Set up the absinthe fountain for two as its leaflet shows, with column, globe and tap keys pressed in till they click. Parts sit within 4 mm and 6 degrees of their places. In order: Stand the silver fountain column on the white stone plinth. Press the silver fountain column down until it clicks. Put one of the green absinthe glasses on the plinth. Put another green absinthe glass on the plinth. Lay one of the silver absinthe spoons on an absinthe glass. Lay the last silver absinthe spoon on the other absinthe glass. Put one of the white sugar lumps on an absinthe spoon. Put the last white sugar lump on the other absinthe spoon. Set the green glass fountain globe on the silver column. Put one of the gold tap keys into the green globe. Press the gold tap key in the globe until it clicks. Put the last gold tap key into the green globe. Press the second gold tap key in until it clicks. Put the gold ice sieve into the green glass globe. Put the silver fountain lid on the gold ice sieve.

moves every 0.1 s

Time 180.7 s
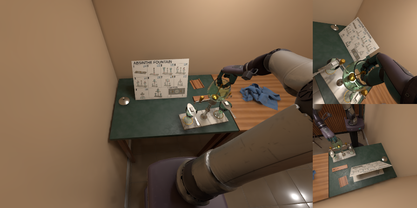C552 R585613370498600504443496582004t513535624i523556625m506553625r490543555l478542551e565532275

Rt501500500i500499500m500499500
Rt500498500i500502500m500502500
Rt500496500i500504500m500505500
Rt500494500i500507500m500511500r500499502l500499501
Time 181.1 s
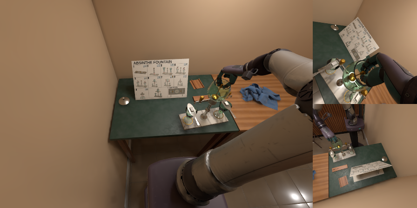C552 R585613370498600504443496582009t514533624i523558625m505555625r490543555l478542551e565532275

Ri500507500m500511500r500496504l501498505
Rt501499500i500504500r500499505l500499504
R499500500m501508501r500499503l501498504
R499496501t501500501m501508502r499501504l500499504
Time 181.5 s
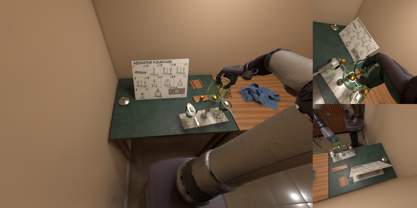C552 R586613370498600504443496582017t514530624i523565625m506560623r490541560l478540555e565532275

R499488501m501509502l501499504
R497478501m501508503r500501503
R495470501m501507502r500500502
R485469503m500499500l500500501
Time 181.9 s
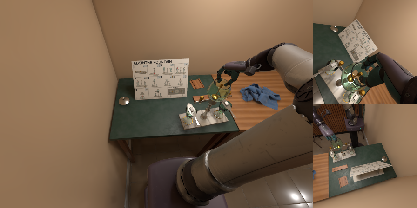C552 R585608370498600504443496582022t515529625i523565625m507569626r490542564l479539559e562532274

R468474507500499500500m499496499r500499501
R452486512500497500500m499495499r500499501
R442499515500496500500
R439510515500495500500r500499501
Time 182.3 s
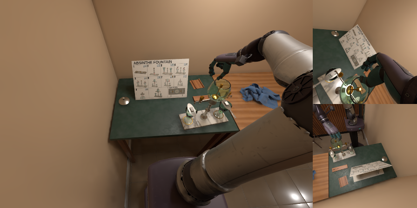C552 R574600373498600504441496581021t515529625i523565625m506565625r490541565l478539560e556530274

R438517515500494500500
R439520515500494500500
R440522515500494500500
R441524515500494500500
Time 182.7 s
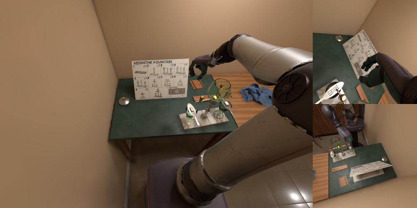C552 R552606379498600503436497576020t515529625i523565625m506564625r490540566l479539560e555530277

R441526514500494500500e510506521
R442527514500493500500
R442527514500493500500
R442527515500494500500
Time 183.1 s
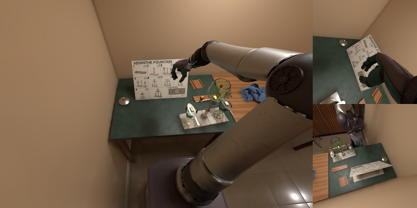C552 R531616384498600502430498571020t515529625i523565625m506564625r490540566l479539560e558532286

R442528514500494500500
R443529514500494500500
R444529514500494500500
R444529514501494500500
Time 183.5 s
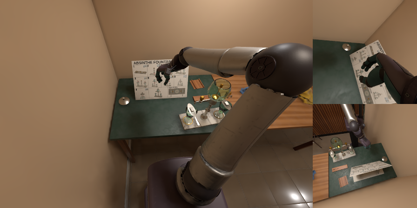C553 R510626390499600501424498565020t515529625i523565625m506564625r490540566l479539560e557537300

R444530513501494500500
R443530513501494500500
R444531514500493500500
R444531514500493499500
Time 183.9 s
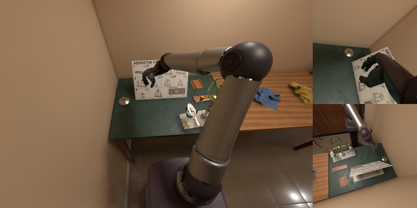C553 R490637395499600501419499559020t515529625i523565625m506564625r490540566l479539560e551544315

R445531514500494499500
R445532513501494500500
R446533513501494500500
R447534513500494500500
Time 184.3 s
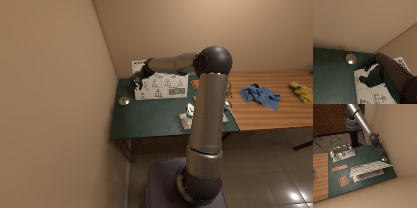C553 R467650401500600500414500552020t515529625i523565625m506564625r490540566l479539560e539554328

R447534513500494500500
R448536513500494500500
R450537512501495500500
R456536511501496500500
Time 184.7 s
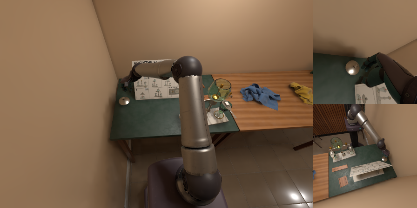C553 R448663406500600499411501545020t515529625i523565625m506564625r490540566l479539560e525568338

R464533509
R475528507
R485522504501499501500
R492515502
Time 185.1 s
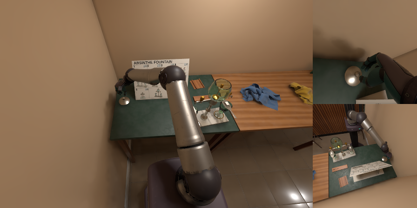C553 R438675409501600500410501543020t515529625i523565625m506564625r490540566l479539560e517580342

R497510500
R499506499500500500500
hold
hold
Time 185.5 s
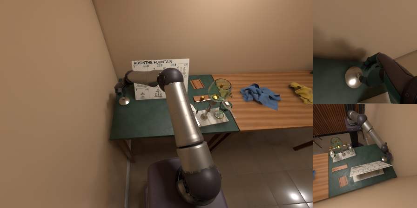C553 R436678409500600500410500543020t515529625i523565625m506564625r490540566l479539560e515583343

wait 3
R502499499
R502498499
hold
R502498499
hold
hold
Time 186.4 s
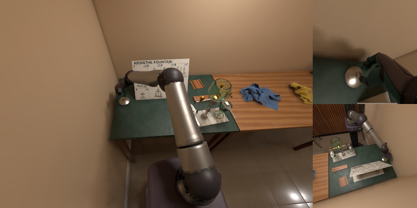C553 R437677409500600500410500543020t515529625i523565625m506564625r490540566l479539560e516582343

hold
R501506499t500493500i500507500m500507500
R502512500
R502518500
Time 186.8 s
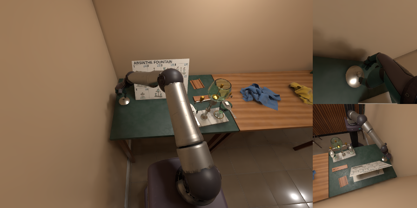C553 R437679409500600500410500543030t515524625i523570625m506570625r490540566l479539560e516584344

R502518500
R501515499
R501511499
R501506498
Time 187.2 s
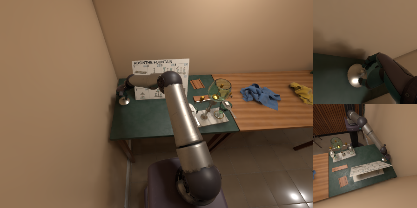C553 R437685409500600500410500543034t515522625i523571625m506571625r490540566l479539560e515588345

hold
hold
hold
Rt500507500i500496500m500495500
hold
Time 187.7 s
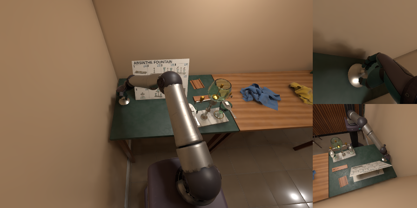C553 R437686409500600500410500543032t515524625i523571625m506570625r490540566l479539560e515588345

Rt500506500i500496500m500495500
Rt500505500i500495500m500495500
Rt500505500m500495500
Rt500505500i500495500m500495500
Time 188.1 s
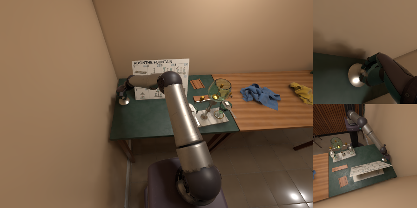C553 R437686409500600500410500543017t515531625i523564625m506563626r490540566l479539560e515588345

Rt500500499i500495500m500495500
Rt500503499i500499500m500499500
Rt501510497i500498499m500497498r500500499l500500499
Rt502517495i499496498m500495497r500500497l501500497
Rt502520493i499493497m500492496
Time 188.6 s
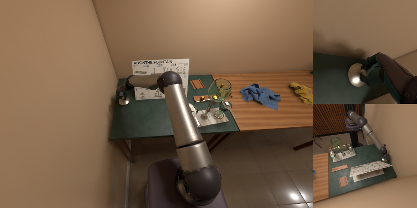C553 R437686409500600500410500543015t515533624i524563625m506562625r490540565l479539558e515588345

Rt502518494i499492497r500500497l501501497
Rt501517495r500500497l501501497
hold
Rr500500497l500500498
hold
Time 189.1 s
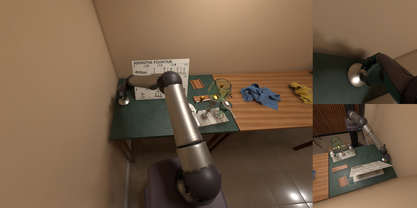C553 R437686409500600500410500543014t515534624i524563625m507562625r490540560l479540554e515588345

R501498499r500501497l500500498
R501493499
R501487499
R503478499r500501499l500501499
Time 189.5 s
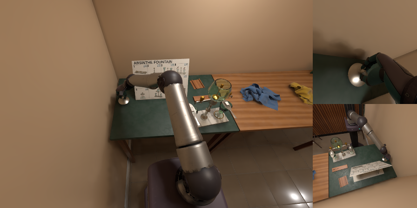C553 R437685409500600500410500543014t515534624i524563625m507562625r490541558l479540552e516587345

R505470498500501501500
R511460497500502501500
R518451495500504500500r499501499l500501499
R528447492500506500500
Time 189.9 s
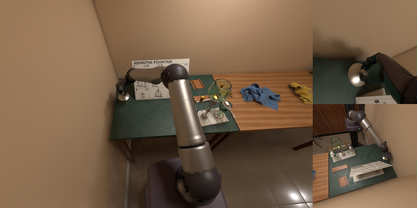C553 R441670408500600500411500545014t515534624i524563625m507562625r490542557l478541551e519577341

R535446490500508500500
R541449488500510500500r500501499
R544451487500511500500
R547454486499512500500
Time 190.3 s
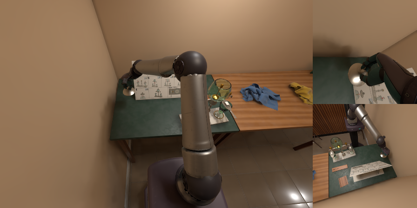C553 R453654405500600501416499555014t515534624i524563625m507562625r490542556l478542551e527559332

R550456486499512500500
R552459486499512499500
R553461485500512499500
R554462485500512499500
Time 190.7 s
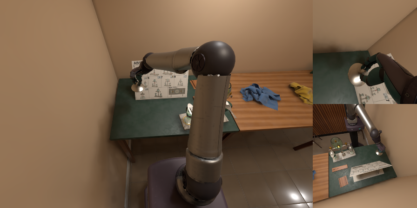C553 R473638399500600501427500568014t515534624i524563625m507562625r490543556l478542551e536545318

R554463484499512500500
R555464484499511500500
R556466484499511500500
R556467484500512500500
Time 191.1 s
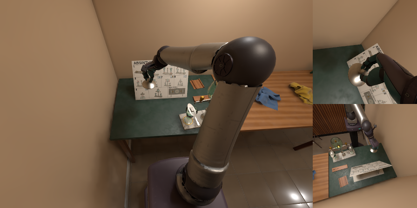C553 R493625394500600500437500578014t515534624i524563625m507562625r490543556l478542551e542536303

R557467484500512500500
R557468484500512499500
R557469484499512499500
R557470484499512500500
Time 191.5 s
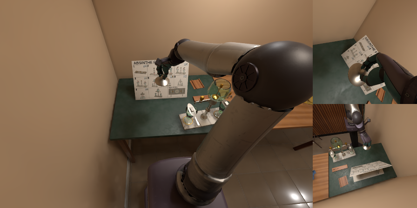C553 R510615390500600500448500585014t515534624i524563625m507562625r490543556l478542551e544530287

R558470484500512500500
R558471483500511500500
R558471483500511499500
R559472483499512499500
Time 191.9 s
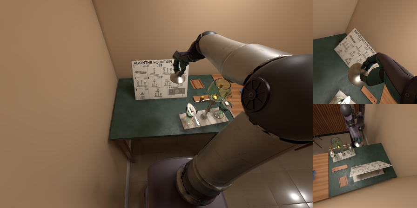C552 R533604384500600500463500593014t515534624i524563625m507562625r490543556l478542551e542528276

R559472483499512500500
R559474483500512500500
R560475483500512500500
R560477483500512500500
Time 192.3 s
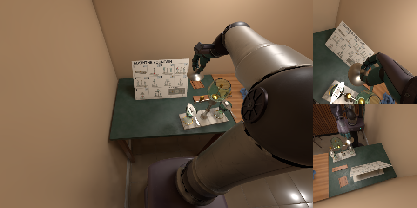C552 R552596379500600500475500597014t515534624i524563625m507562625r490543556l478542551e539527269

R561479482499511500500
R561484482499510500500
R560489483500508499500
R552499485500506499500
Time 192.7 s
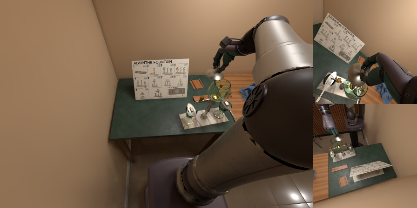C552 R576590372500600500489500599014t515534624i524563625m507562625r490543556l478542551e540527268

R542507488500504500500
R527513492
R516515495
R506513497500501499500
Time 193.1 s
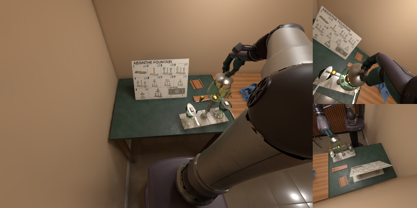C552 R585594370500600499491500600014t515534624i524563625m507562625r490543556l478542551e542528271

R502509498
hold
R500501499
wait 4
R499500499
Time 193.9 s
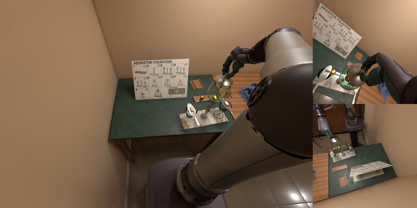C552 R585596370501600499492501600014t515534624i524563625m507562625r490543556l478542551e542528271

hold
hold
hold
R500501498
R500503498499500500500
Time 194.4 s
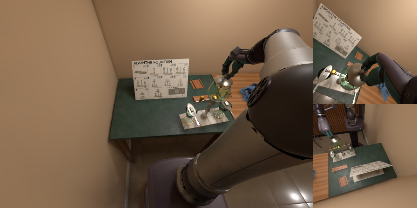C552 R585597369501600499492501600014t515534624i524563625m507562625r490543556l478542551e542528271

R501505498
R501506498499500500500
R501507499
R500507499
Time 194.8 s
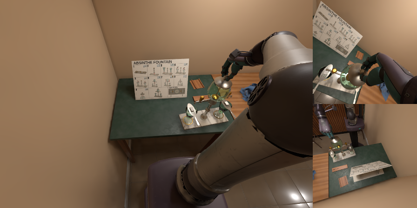C552 R585599369501600498492502600014t515534624i524563625m507562625r490543556l478542551e542528271

R500507499
R500506499
R500504499
hold
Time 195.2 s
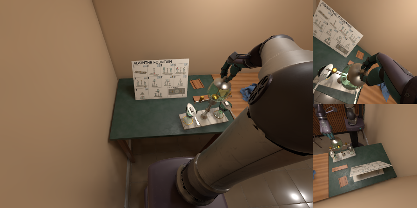C552 R585601369501600498492502600014t515533625i524563625m506562625r490543556l478542551e543528272

hold
Rt502513496i499494498m499493497
Rt501504499i500498500m500498499
Rt500499500i500501500m500501500
Rt500497500i500503500m500503500
Rt500495500i500505500m500505500
Rt500481499i500517500m500517500r500500503l500498504
R500500499t500483500i500514500r500499504l500499503
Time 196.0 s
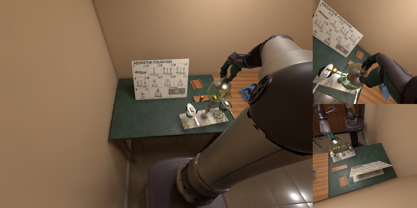C552 R585601369501600498492502600030t515526625i524571625m507570625r490542556l478541552e543528272

Rt500488500i499508500m500510500r500498507l501498506
Rt500497500r500499504
Rr500500504l500500503
R500498499r500500502l500500502
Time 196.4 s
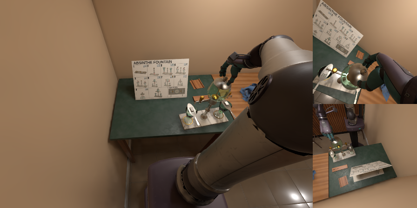C552 R585601369501600498492502600050t515514624i524579625m507580625r490541563l478539557e543528272

R500491499r500500502
R500484498r500500502
R502477494l501500501
R506475488r500499501
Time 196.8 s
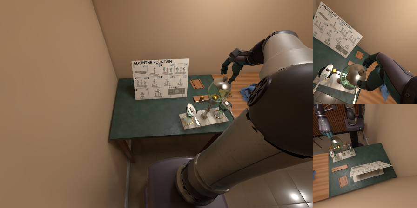C552 R585597369501600498492502600050t515514624i524579625m507580625r490541565l478539559e542528271

R513479475
R520486462
R525492450
R527496445
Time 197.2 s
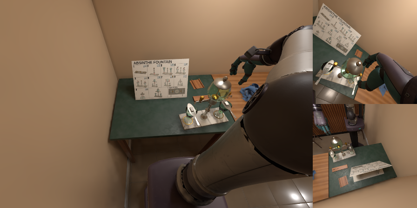C552 R591591357501600499492502600050t515514624i523579625m507580625r490540566l479539559e538527266

R528498444
R527500446
R525501452
R520502459
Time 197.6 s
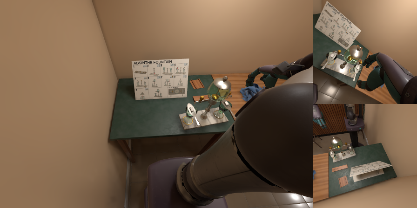C552 R601591339501600499492501600050t515514624i523579625m507580625r490540566l479539559e534527263

R515501470
R511501478
R508501486
R505501491
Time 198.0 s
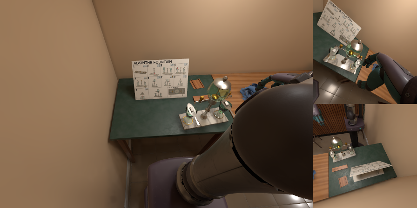C552 R606591329501600499492501600050t515514624i523579625m507580625r490540566l479539559e534527263

R502500495
hold
hold
hold
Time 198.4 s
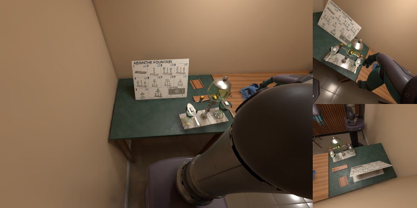C552 R606591328501600498492502600050t515514624i523579625m507580625r490540566l479539559e534527263

hold
hold
hold
hold
